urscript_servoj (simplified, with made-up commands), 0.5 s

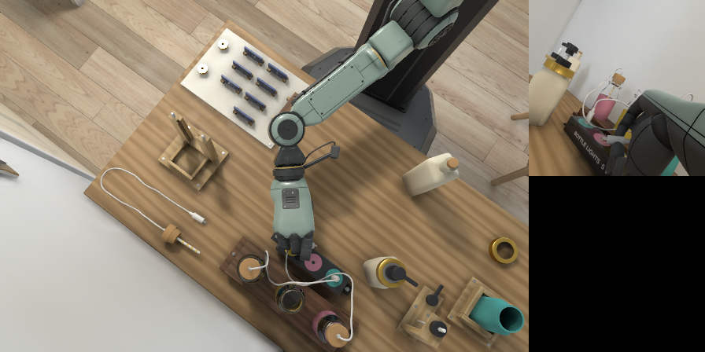R joints 25 0 83 76 -56 -80, 601 -8 54, 46 39 -79, 74 32 59, 0, tips 21 42 128, 24 68 130, 8 54 75, -14 52 67. Torso joints 736. Camera 669 -71 1032, -17 -9 -98, -46 89 0
servoj([0.4340, -0.0072, 1.4428, 1.3203, -0.9769, -1.3930])
rq_move(255)
set_thumb([0.021, 0.042, 0.128])
set_index([0.024, 0.068, 0.130])
set_middle([0.008, 0.054, 0.075])
set_ring([-0.014, 0.052, 0.067])
set_torso([0.736])

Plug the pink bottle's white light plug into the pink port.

servoj([0.4045, -0.0018, 1.4690, 1.3226, -1.0204, -1.7174])
set_thumb([0.024, 0.056, 0.122])
set_index([0.027, 0.054, 0.123])
